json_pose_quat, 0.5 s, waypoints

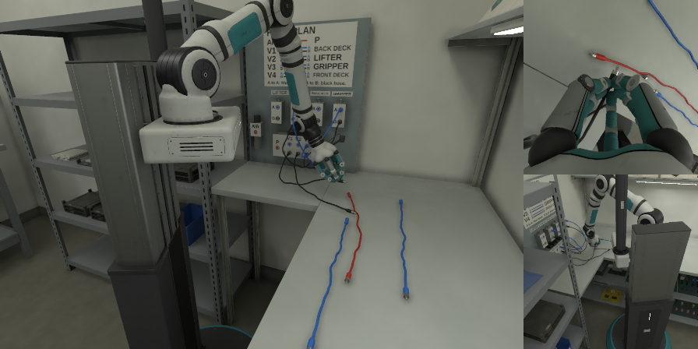R 524 328 94, 48 -19 -85, -59 -79 -17, 11, tips 0 -13 147, 13 -4 147, 8 10 146, -7 12 147, -13 -5 147. Base. Camera 224 -713 530, 1 93 -37, 100 -2 -2
{"arm": {"position": [0.524, 0.328, 0.094], "rotation": [0.006, 0.906, -0.326, 0.270], "gripper": 0.011, "thumb": [0.000, -0.013, 0.147], "index": [0.013, -0.004, 0.147], "middle": [0.008, 0.010, 0.146], "ring": [-0.007, 0.012, 0.147], "little": [-0.013, -0.005, 0.147]}, "base": [0.000, 0.000, 0.000]}

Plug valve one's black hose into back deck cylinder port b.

{"arm": {"position": [0.512, 0.351, 0.164], "rotation": [-0.094, 0.943, -0.236, 0.213], "gripper": 0.007, "thumb": [0.000, -0.012, 0.147], "index": [0.012, -0.004, 0.147], "middle": [0.007, 0.010, 0.147], "ring": [-0.008, 0.003, 0.144], "little": [-0.009, -0.001, 0.145]}}
